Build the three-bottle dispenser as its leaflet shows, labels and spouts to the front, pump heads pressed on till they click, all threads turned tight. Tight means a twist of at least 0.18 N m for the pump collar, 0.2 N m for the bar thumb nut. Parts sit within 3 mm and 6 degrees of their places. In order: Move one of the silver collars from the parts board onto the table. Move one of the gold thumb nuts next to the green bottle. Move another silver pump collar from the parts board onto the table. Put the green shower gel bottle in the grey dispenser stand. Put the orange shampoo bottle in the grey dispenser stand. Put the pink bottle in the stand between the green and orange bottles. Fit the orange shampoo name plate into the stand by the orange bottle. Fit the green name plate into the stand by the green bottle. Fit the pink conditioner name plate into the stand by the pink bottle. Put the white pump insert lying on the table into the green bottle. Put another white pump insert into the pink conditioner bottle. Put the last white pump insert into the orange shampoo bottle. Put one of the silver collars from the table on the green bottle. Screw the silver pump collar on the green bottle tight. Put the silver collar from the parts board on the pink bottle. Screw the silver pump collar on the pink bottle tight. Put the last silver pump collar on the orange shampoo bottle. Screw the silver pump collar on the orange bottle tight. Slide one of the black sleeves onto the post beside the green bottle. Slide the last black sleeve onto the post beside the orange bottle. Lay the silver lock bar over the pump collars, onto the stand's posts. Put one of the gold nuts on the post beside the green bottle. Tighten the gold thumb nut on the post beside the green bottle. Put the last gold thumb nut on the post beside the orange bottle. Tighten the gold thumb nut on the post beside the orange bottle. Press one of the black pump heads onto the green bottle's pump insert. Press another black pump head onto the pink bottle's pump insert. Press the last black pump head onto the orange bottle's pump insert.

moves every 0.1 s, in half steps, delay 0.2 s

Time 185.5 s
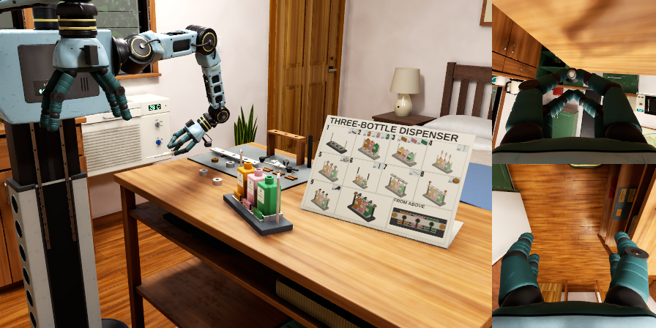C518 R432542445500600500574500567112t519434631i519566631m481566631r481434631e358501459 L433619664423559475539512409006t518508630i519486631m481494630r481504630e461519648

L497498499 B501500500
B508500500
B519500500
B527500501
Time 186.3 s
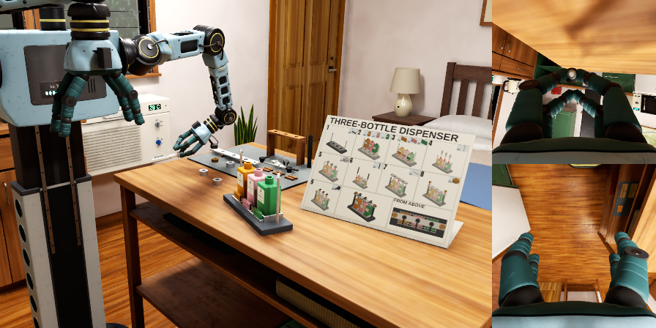C518 R441543436499600500574500567112t519434631i519566631m481566631r481434631e365501452 L441619656423558475539513409006t518508630i519486631m481494630r481504630e467518641

hold
hold
hold
hold
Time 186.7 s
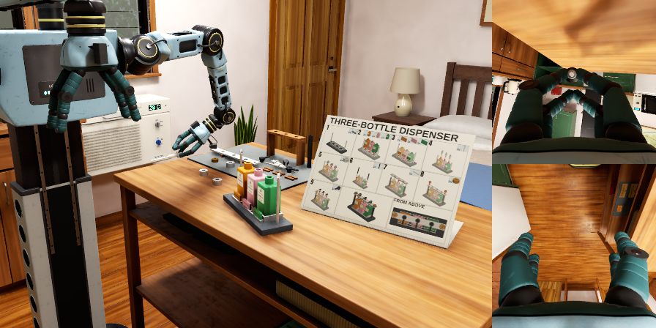C518 R438541438500600499574500567112t519434631i519566631m481566631r481434631e364500451 L439619657423558474540512409006t519508630i519486630m481494630r481504630e468519640

L497498499
hold
hold
hold
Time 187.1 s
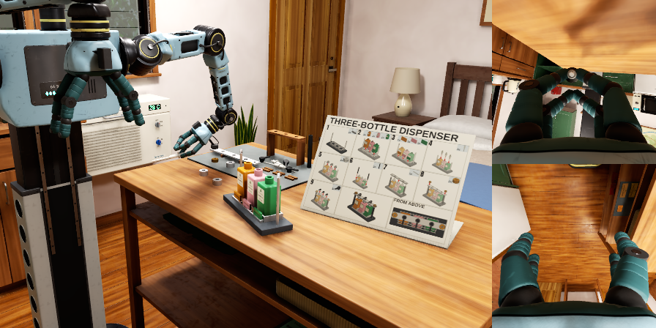C518 R440543437500600500574500567112t519434631i519566631m481566631r481434631e365501451 L440619656423558475539513409006t519508630i519486630m481494630r481504630e468518640

hold
hold
hold
L506488472488508486500
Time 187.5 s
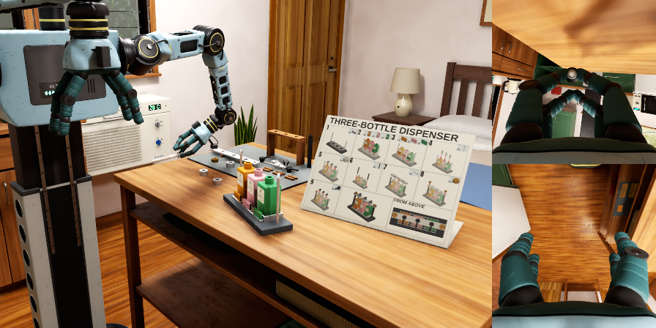C518 R439542437500600500574500567112t519434631i519566631m481566631r481434631e365501451 L440619656423558474539512409006t519508630i519486630m481494630r481504630e468518640

L517474442475516470500
L531460403463524454500
L544448376455530444500
L554442361456534442500
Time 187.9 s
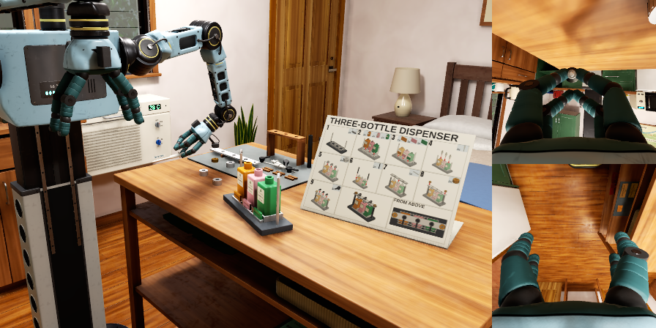C518 R439542437500600500574500567112t519434631i519566631m481566631r481434631e365501451 L441617651427563474536502407006t519508630i519486630m481494630r481504630e466514641

L562438355459534442500
L567438355463532447500
L569436356467532449500
L573438358471530452500
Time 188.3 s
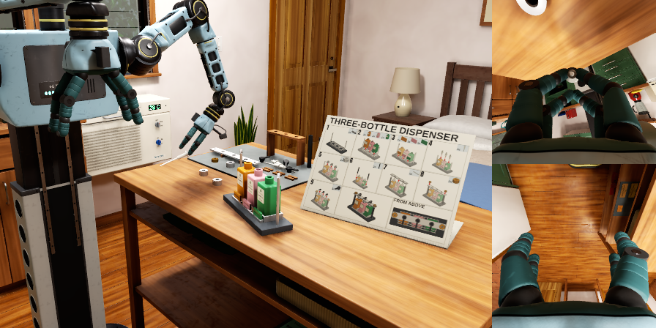C518 R439542437500600500574500567112t519434631i519566631m481566631r481434631e365501451 L451609630443577470514473405006t519508630i519486630m481494630r481504630e455497641

L576438359472530454500
L578438360474530455500
L581438361477530456500
L585438364479530455500t499480490i501533479
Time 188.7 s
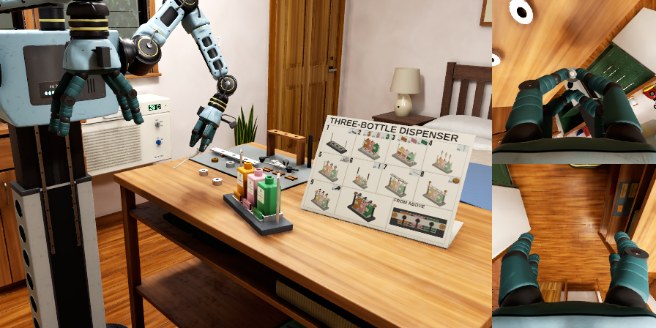C518 R439542437500600500574500567112t519434631i519566631m481566631r481434631e365501451 L463600607459585466488458410006t519508630i519486630m481494630r481504630e447489640

L587438365481530454500
L591440367482532453500
L592440369481534451500
L596440372483534450500
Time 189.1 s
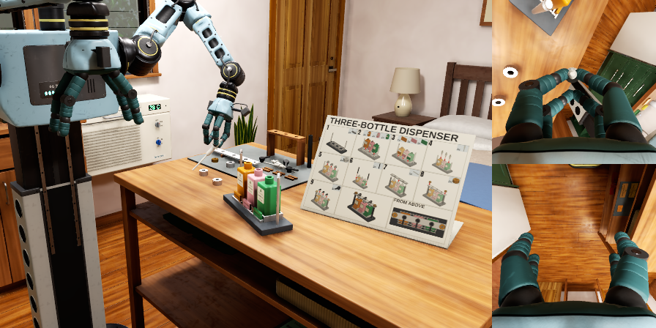C518 R439542437500600500574500567112t519434631i519566631m481566631r481434631e365501451 L476592588472589464465456417006t518508631i519487630m481494630r481504630e446489640

L600440372485536445500
L604442374488540441500
L605444376489542436500
L602450384492546432500
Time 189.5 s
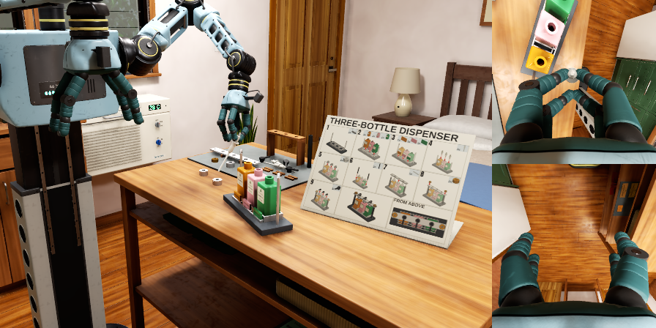C518 R439542437500600500574500567112t519434631i519566631m481566631r481434631e365501451 L494582566491591461436464432006t518508631i519487630m481494630r481504630e454492639

L593456398493546429500
L571470425496536444500
L548482453496524462500
L524492476
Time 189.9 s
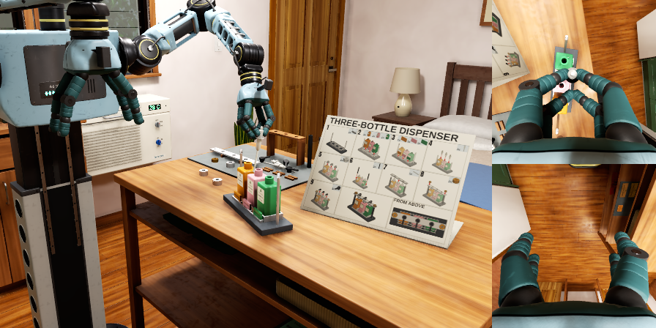C518 R439542437500600500574500567112t519434631i519566631m481566631r481434631e365501451 L510575548513589457413490452006t518508631i519487630m481494630r481504630e465497634

hold
hold
hold
L497498499499500498500
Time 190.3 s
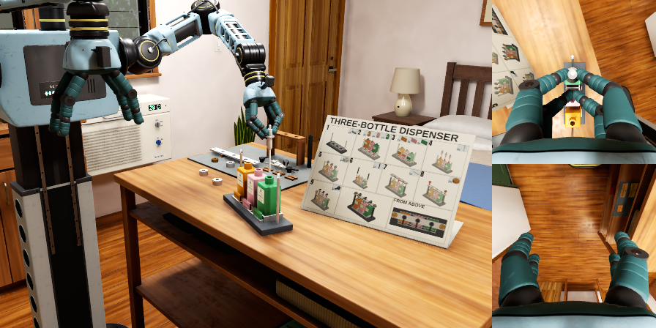C518 R439542437500600500574500567112t519434631i519566631m481566631r481434631e365501451 L515573543520587455409500459006t518508631i519487630m481494630r481504630e469499632

hold
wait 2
L498500501498500501500
L497504499496500502500
L497506499
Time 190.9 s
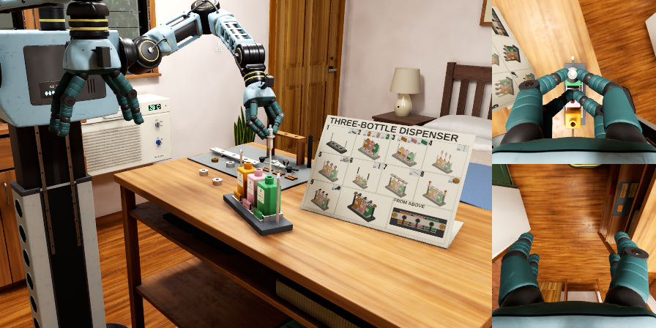C518 R439542437500600500574500567112t519434631i519566631m481566631r481434631e365501451 L515573543520587454409500459006t518508631i519487630m481494630r481504630e469499632

L497506499
L496508502
L496510502
L496510500
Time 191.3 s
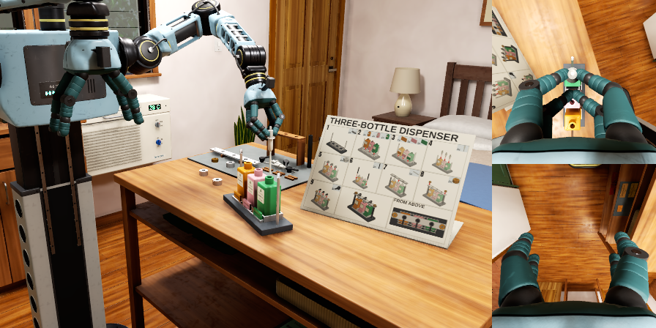C518 R439542437500600500574500567112t519434631i519566631m481566631r481434631e365501451 L515574543520586453409499459006t518508631i519487630m481494630r481504630e469500632

L496510500
L496510500
L496512502
L498510501
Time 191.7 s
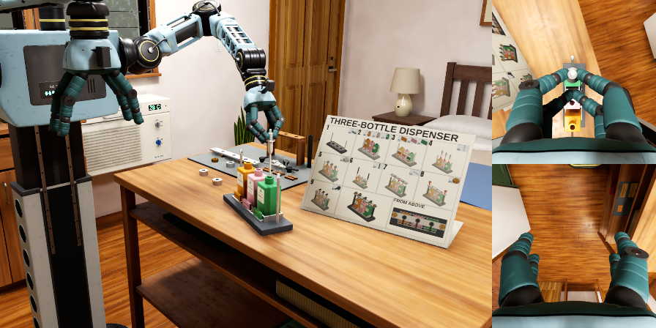C518 R439542437500600500574500567112t519434631i519566631m481566631r481434631e365501451 L515576543520586453409499459006t518508631i519487630m481494630r481504630e470501632

L498508501
hold
hold
hold
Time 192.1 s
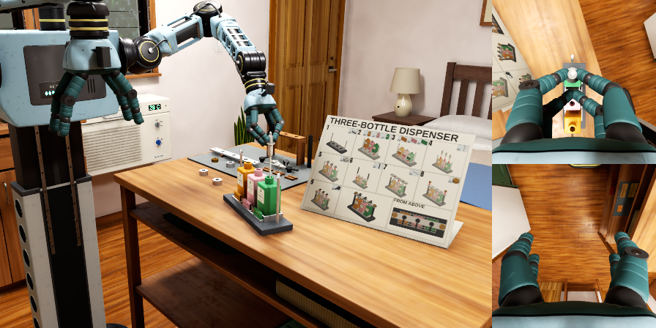C518 R439542437500600500574500567112t519434631i519566631m481566631r481434631e365501451 L515578543520586453409499459006t518508631i519487630m481494630r481504630e470501632

hold
L496518500501500502500
L496538500
L496562500
L496574502
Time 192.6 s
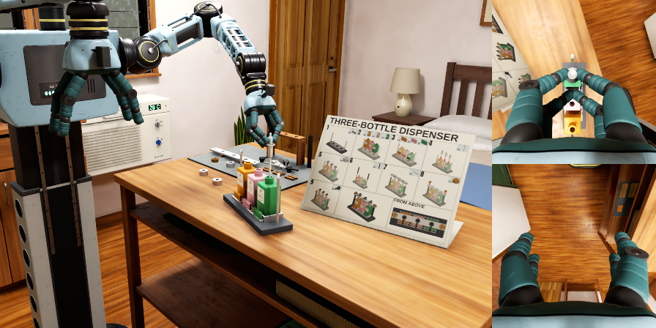C518 R439542437500600500574500567112t519434631i519566631m481566631r481434631e365501451 L515580543519586453409498459006t518508631i519487630m481494630r481504630e471502631

L496576502
L496570502
L495562503
L496552502
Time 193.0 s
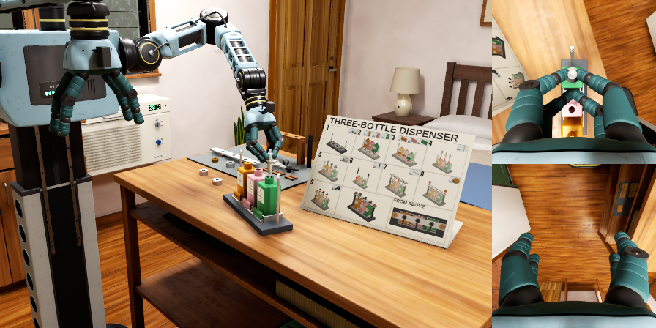C518 R439542437500600500574500567112t519434631i519566631m481566631r481434631e365501451 L515591543519587453409498459006t518508631i519487630m481494630r481504630e474507630

L496540502
L496528500
hold
L496506500
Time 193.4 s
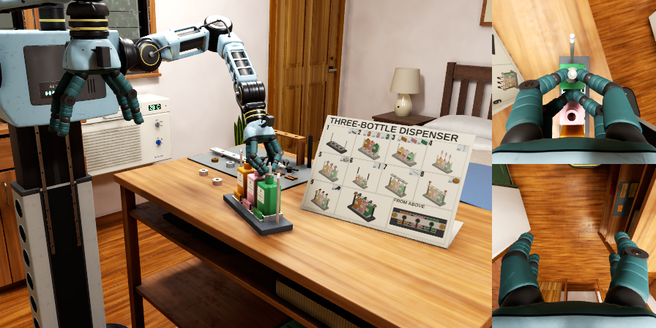C518 R439542437500600500574500567112t519434631i519566631m481566631r481434631e365501451 L515600543519586453409498459006t518508631i519487630m481494630r481504630e477513629

hold
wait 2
Lt500489495i500518492m500516491r500484491
Lt500499500i500499500m500501500r500500501
Lt500502500i500498500m500498500r500502500
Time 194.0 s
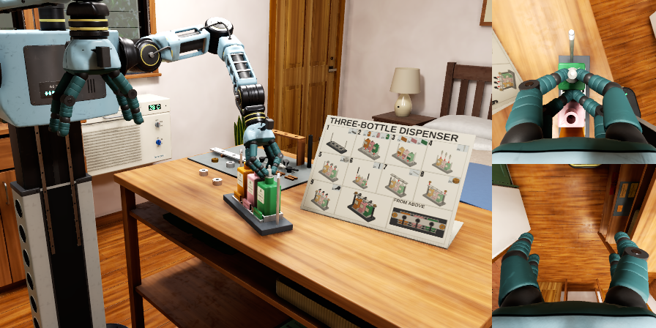C518 R439542437500600500574500567112t519434631i519566631m481566631r481434631e365501451 L515601543519586453409498459006t518508631i519487630m481494630r481504630e477514629

Lt500504500i500496500m500496500r500504500
Lt500509500i500492500m500491500r500511500
Lt500509500i500491500m500491500r500511500
Lt500506500i500496500m500492500r500510500
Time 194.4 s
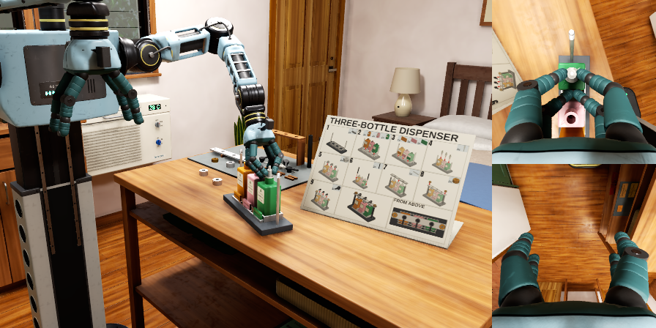C518 R439542437500600500574500567112t519434631i519566631m481566631r481434631e365501451 L515601543519586453409498459011t518511631i519484631m481491631r481507631e477514629

Li500502500
L497490504i500505500
L495474507i500504500
L492458515499494503500
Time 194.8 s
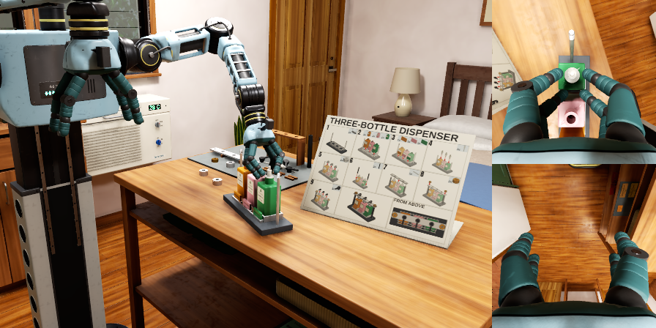C518 R439542437500600500574500567112t519434631i519566631m481566631r481434631e365501451 L515601543519586453409498459025t518519631i519478631m481482631r481518631e477514629

L491448525499484507500
L492446538497464515500
L494450553495438525500
L497456573491414534500
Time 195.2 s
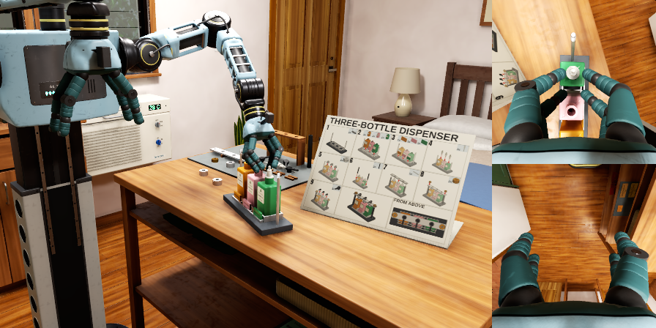C518 R439542437500600500574500567112t519434631i519566631m481566631r481434631e365501451 L515596545519587454410497457022t518519631i519481631m481482631r481519631e475508630

L502460591488398538500
L507464609485388537500
L513470621483384536500
L519480632480382535500
